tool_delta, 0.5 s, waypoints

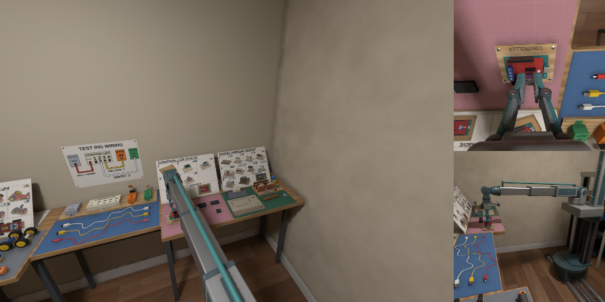R -316 742 883, 0 100 0, -94 0 -34, 13. Base. Camera 1623, 0 38 92, 100 0 0

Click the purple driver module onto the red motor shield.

R501500515501500500494 B500500500
